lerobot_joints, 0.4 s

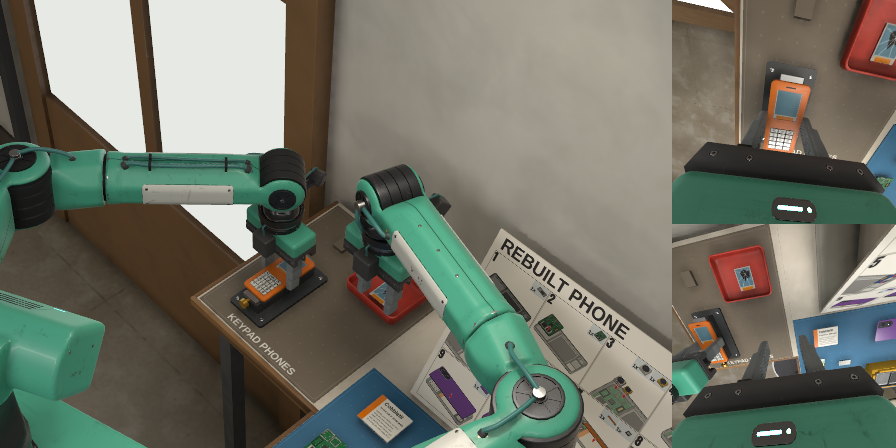R joints 97 31 -94 88 -84 90 -106, 643 -141 150, -1 0 -100, -30 -95 0, 44. L joints 84 17 -89 73 84 -88 40, 679 45 50, 1 0 -100, -29 -96 0, 48. Torso joints 596. Camera -308 -538 1423, 60 30 -74, 49 -87 5
{"right_j1.pos": 97.0, "right_j2.pos": 31.1, "right_j3.pos": -93.6, "right_j4.pos": 87.8, "right_j5.pos": -83.8, "right_j6.pos": 90.2, "right_j7.pos": -106.1, "right_grip.pos": 40, "left_j1.pos": 84.1, "left_j2.pos": 16.5, "left_j3.pos": -88.9, "left_j4.pos": 73.5, "left_j5.pos": 84.3, "left_j6.pos": -87.7, "left_j7.pos": 40.0, "left_grip.pos": 44, "t1.pos": 596.2}

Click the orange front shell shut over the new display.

{"right_j1.pos": 97.1, "right_j2.pos": 31.1, "right_j3.pos": -93.5, "right_j4.pos": 87.8, "right_j5.pos": -83.7, "right_j6.pos": 90.4, "right_j7.pos": -106.1, "right_grip.pos": 40, "left_j1.pos": 84.7, "left_j2.pos": 16.7, "left_j3.pos": -89.2, "left_j4.pos": 73.9, "left_j5.pos": 84.9, "left_j6.pos": -87.8, "left_j7.pos": 40.2, "left_grip.pos": 35, "t1.pos": 594.2}
